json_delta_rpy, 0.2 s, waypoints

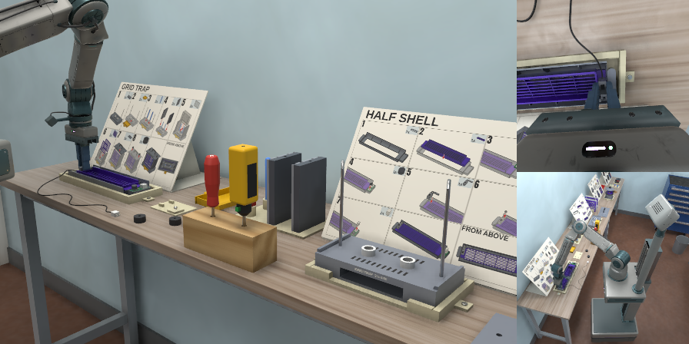R 525 11 41, -2 0 -100, 29 96 -1, 13. Base. Camera -664 -1145 442, 87 42 -26, 43 -90 -1

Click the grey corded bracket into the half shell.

{"arm": {"position": {"x": 0.0, "y": -0.1, "z": -7.3}, "rotation": {"roll": 0.0, "pitch": 0.1, "yaw": 0.0}, "grip": 0.00}}
